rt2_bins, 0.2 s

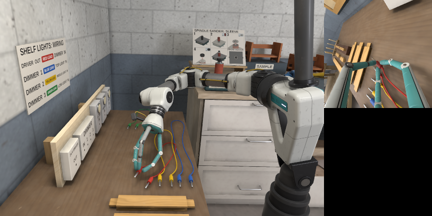R 596 59 48, 25 70 -67, -23 -63 -74, 14, tips 0 -13 199, 12 7 200, -12 7 200. Base. Camera 542 757 529, -2 -94 -35, -100 1 3

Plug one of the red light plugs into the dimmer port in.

0 128 128 131 128 128 128 255 128 128 128 127 127 128 129 127 128 128 128 128
